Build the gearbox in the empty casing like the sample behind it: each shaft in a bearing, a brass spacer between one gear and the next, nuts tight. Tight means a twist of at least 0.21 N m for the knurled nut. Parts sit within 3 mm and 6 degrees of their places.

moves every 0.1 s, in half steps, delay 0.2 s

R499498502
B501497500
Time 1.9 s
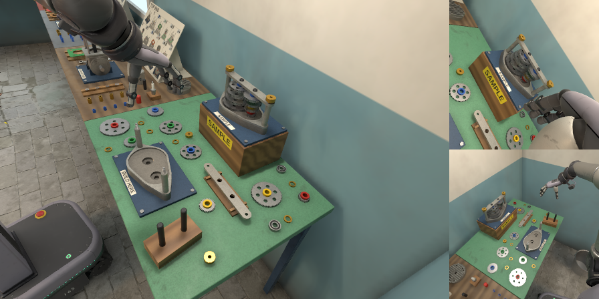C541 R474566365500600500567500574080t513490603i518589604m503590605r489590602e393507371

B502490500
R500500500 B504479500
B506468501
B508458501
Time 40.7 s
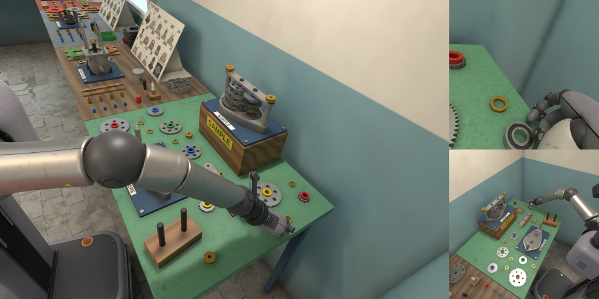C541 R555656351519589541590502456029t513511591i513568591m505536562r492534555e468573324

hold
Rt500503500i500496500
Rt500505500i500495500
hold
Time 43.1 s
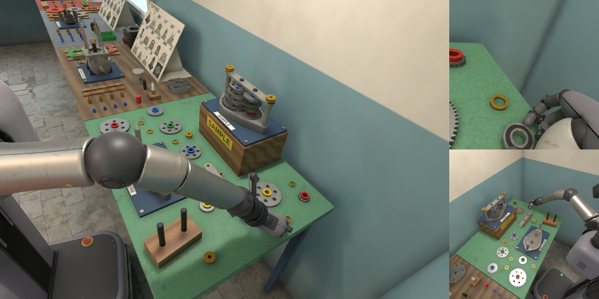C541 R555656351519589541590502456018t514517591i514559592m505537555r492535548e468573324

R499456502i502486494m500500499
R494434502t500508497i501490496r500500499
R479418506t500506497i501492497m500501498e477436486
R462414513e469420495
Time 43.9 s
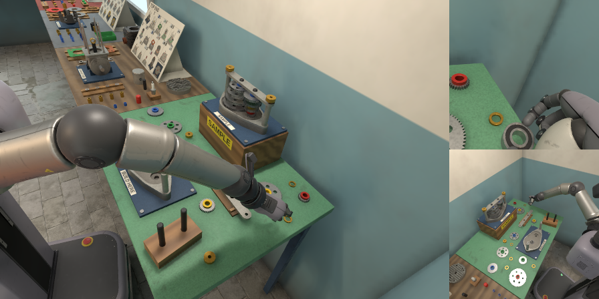C541 R549638353519589541590501456019t514517591i515559592m505538552r492536547e462557322

hold
hold
hold
R478488511
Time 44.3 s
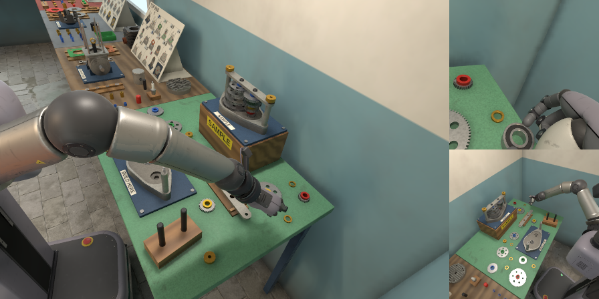C541 R547637353519589541590502456019t514517591i514559592m505538552r492536547e461554322

R455480518500502500500
R425466529
R404458535
R389454542500502500500t500507497i501491496
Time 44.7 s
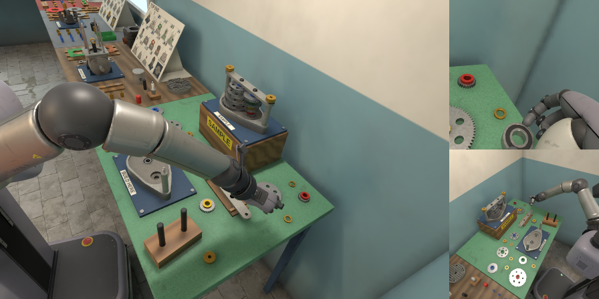C541 R541634356519589541589502455019t514517591i514559592m505538552r492536547e458549324

R384452543500502500500t499508497i501490496
R380452544500504500500t500510496i502488495
R380450546t500511495i502487494
R380452544t501513495i503486493
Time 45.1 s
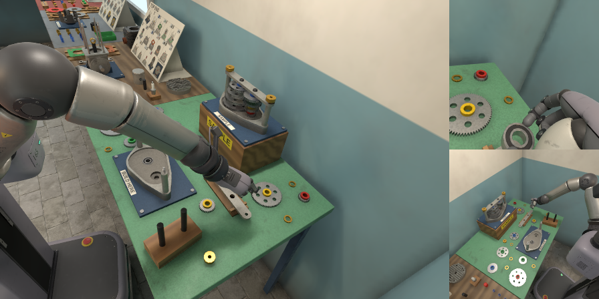C541 R523627363520589541589501454019t514517591i514559592m505538552r492536547e448538323

R382452544498502501500t501514494i503484492
R382452544499504502500
R380452546
R380454546501504502500e431468492
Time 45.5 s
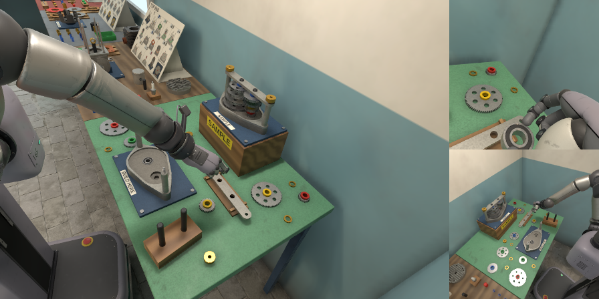C541 R503619370521589540588501452018t514517591i516559592m505538552r492536547e435528324

R380458544e457482469
R380474544500504500500e489496462
R382494544e517508474
R395532540e551524503
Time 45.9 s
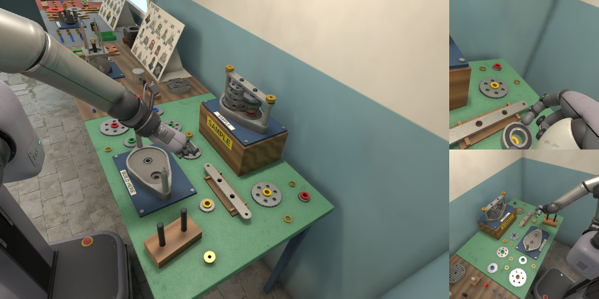C541 R483612377522589540587501450018t514517591i516559592m505538552r492536547e426524321

R414570534499502502500e568534540
R444602523501502502500e571540577
R469618516501502502500t501510497i500488495r500501500e565548598
R486616508t500506498i499492497e558552597
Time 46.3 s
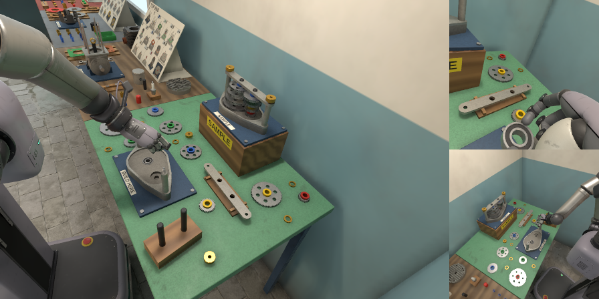C541 R468621383522589539586501449018t514517591i516559592m505538552r492536547e435529326

R493604504500502500500i499491496e552556584
R496582501t500508497i501490496
R498560499t501510496i502488495
R498536499t500506497i501492497
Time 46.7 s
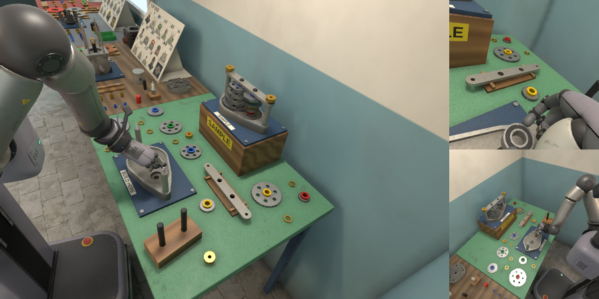C541 R466639384523589539585501448019t514517592i514559592m505538552r492537547e444537341

hold
hold
hold
hold
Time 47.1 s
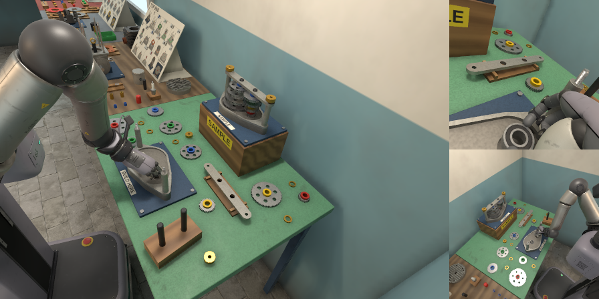C541 R466644383523589539585501448019t515517591i514559592m505538552r492537547e446541345

hold
hold
hold
R500500500
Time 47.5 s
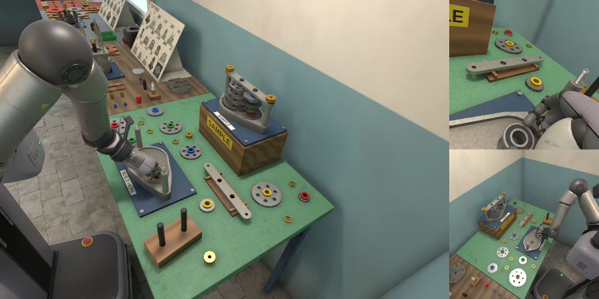C541 R466644383523589539585501448019t515517591i514559592m505538552r492537547e446541344

hold
hold
hold
R501506502
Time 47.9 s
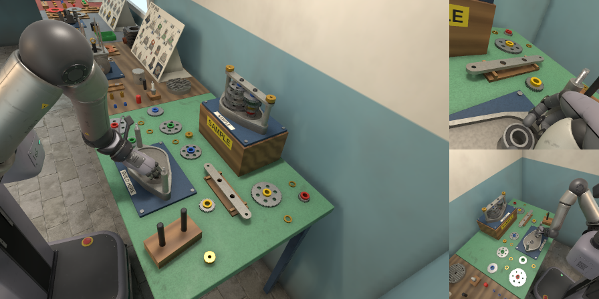C541 R466644383523589539585501448019t515517591i514559592m505538552r492537547e446541345

R501514502
R501520502502500499500
R501520502
R501514502
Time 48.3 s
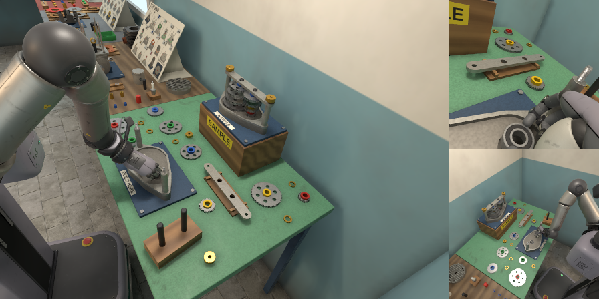C541 R467646384523589539585501448019t515517591i514559592m505538552r492537547e447542346

R501508504
R499504502
R497504503
R494502502t499507497i502490496
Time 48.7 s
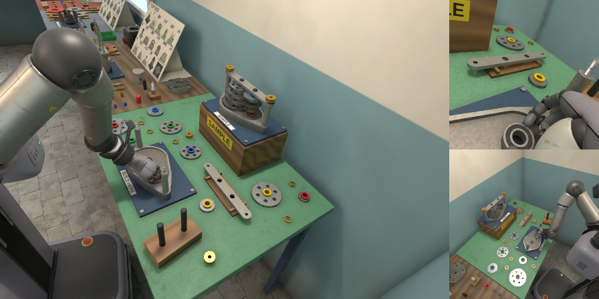C541 R467647384523589540585501448019t515517591i514559592m505538552r492537547e448544347

R494502500t499509497i502489496
R495502497t499511496i502487495
R499502496t499512495i502486494
R501502496t499513495i502485493
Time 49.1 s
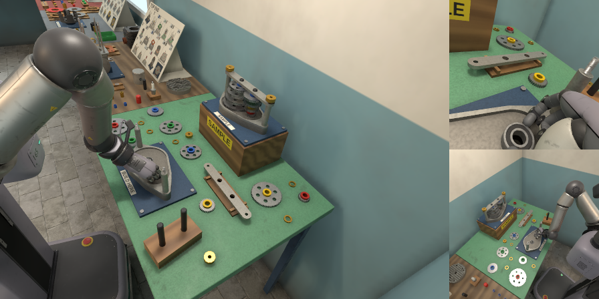C541 R466648384523589540585501448019t515517591i514559592m505538552r492537547e448544347

R503500497t499514494i503484492
R504498499t500513495i503485493
R504500501t500514494i503484492
R502504501
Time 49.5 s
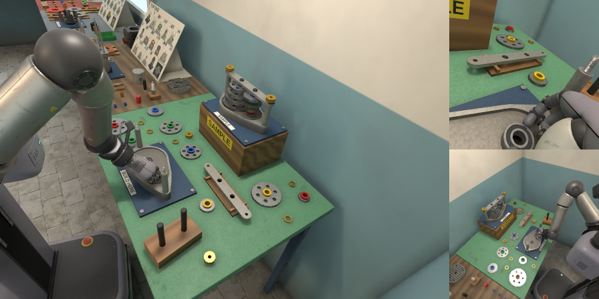C541 R466648384523589540585502448019t514517591i514559592m505538552r492537547e449544347

R501508502
hold
hold
Rt499510496i502488495
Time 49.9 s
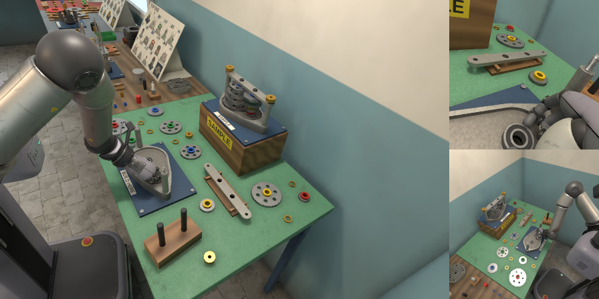C541 R466649384523589540585502448019t514517591i514559592m505538552r492537547e449545348

Rt499511495i502487494
Rt499507497i502491497
Rt499506497i501492497
R500500500t500503499i501496499
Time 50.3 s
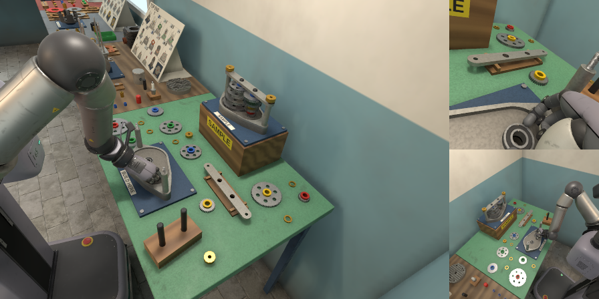C541 R466649384523589540585501448019t513517591i514559592m505538552r492537547e449545348

Rt501500500i499500500
Rt500498500i500501500
Rt500497500i500503500
Rt499495500i499505500
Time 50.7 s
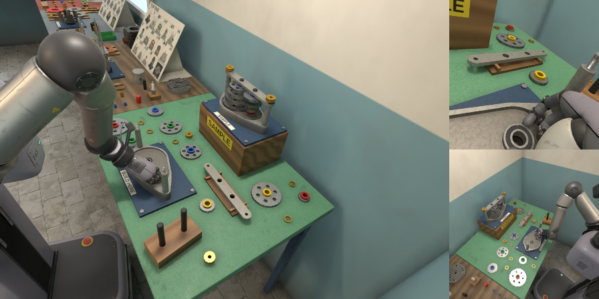C541 R467649384523589540585501448019t514517592i514559592m505538552r492537547e449545348

Rt498494500i499509500m500499503r500499503
Rt498496499i499509499m500498506r500499504
Rt499499499i499508499m500498506r500499504
Rt500500499m500499506r500499504
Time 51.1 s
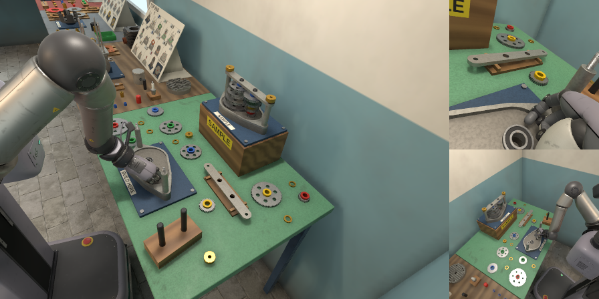C541 R467649384523589540585501448028t512511591i513566592m505537555r492536549e449545348

Rt501500500m500500504r500499504
Rt501500500m500501503r500499504
Rr500499503
Ri499501500m500500501
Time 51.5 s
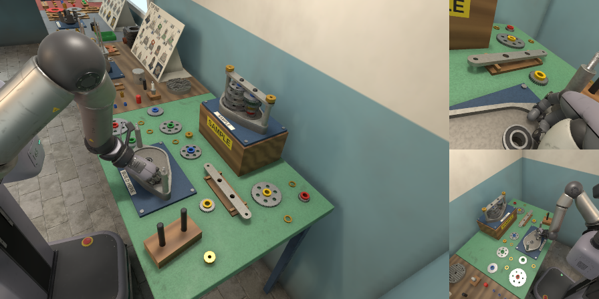C541 R466649384523589540585501448029t512511591i513569591m505536561r492535554e449545348

Rm500500501
Ri499500501
hold
hold
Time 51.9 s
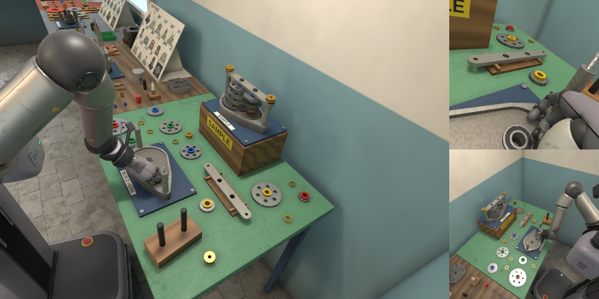C541 R467649384523589540585501448029t513511591i513569591m505537562r492534555e449545348

R500480500
R500456500498500501500
R501422502495498504500i500499500
R499400502491498505500
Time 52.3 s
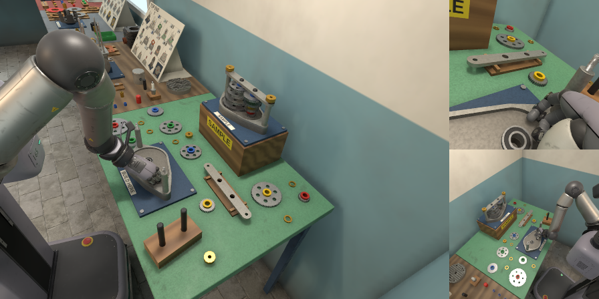C541 R467646384523589539585501448029t513511591i513569592m505537562r492534555e448543346

R501382502486498508500
R501376498484496509500
R510378484480496510500e454458395
R519388467479494513500e487488379
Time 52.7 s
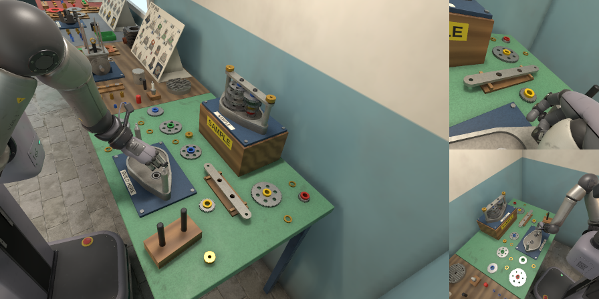C541 R467628383520592533586501448029t513511591i513568592m505537562r492534555e438531333

R534414440477496513500e519520369
R548446417477496513500e527534373
R556482402475496514500e520538394
R559506397474496512500
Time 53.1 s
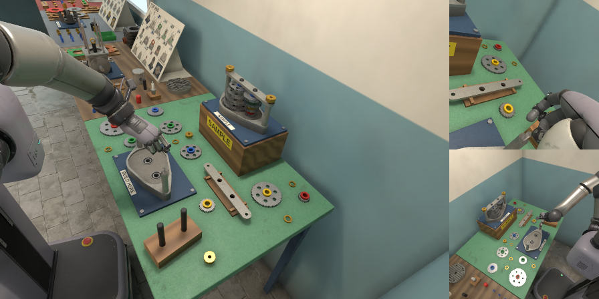C541 R472613374512597522587501451029t513511591i513568592m505537562r492534555e438532312

R559522397476496511500
R559528397478496511500
R556530402480496510500
R550528408483496507500
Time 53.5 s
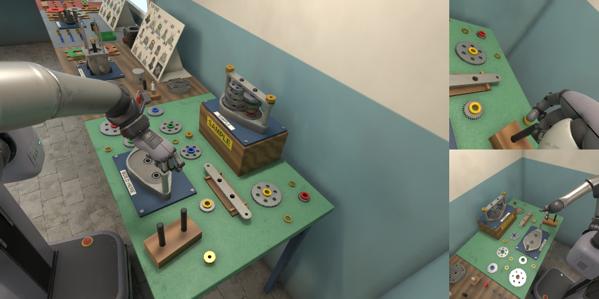C541 R482615356504599509588501453029t513511591i513568592m505537562r492534555e440538298

R541524427487498506500
R529518445490498503500
R518510470
hold
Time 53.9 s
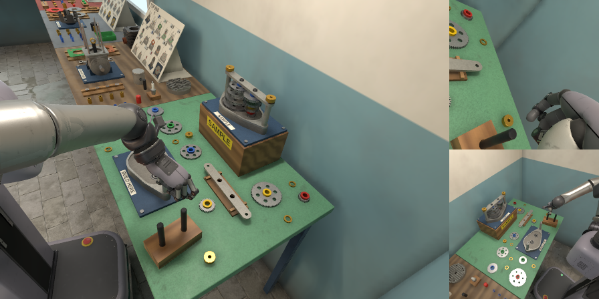C541 R489619342500600501589501455029t513511591i513568592m505537562r492534555e440542290

hold
hold
hold
Rt501499503i500502504m500500504
